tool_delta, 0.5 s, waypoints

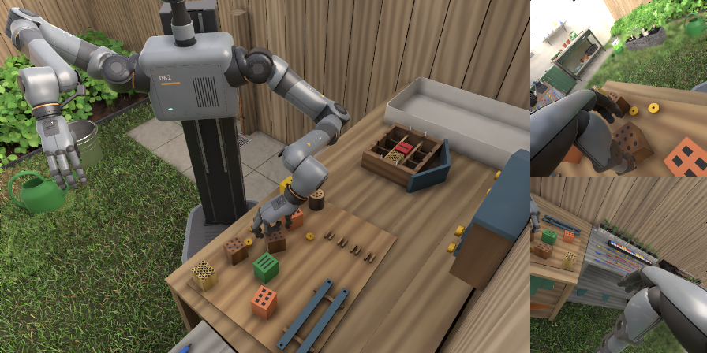R -518 623 727, 1 100 0, 37 0 -93, 96, tips 17 -13 122, 29 106 123, 6 107 125, -18 107 121. L -20 853 692, 1 100 1, 96 -1 27, 66, tips 16 -5 124, 27 -88 125, 6 -88 125, -13 -40 67. Base. Camera 946, -4 68 73, 100 5 0

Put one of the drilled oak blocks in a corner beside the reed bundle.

R500500500t500500500 L497501525500501499500t500500500i500499500m500500500r500500499 B500500500
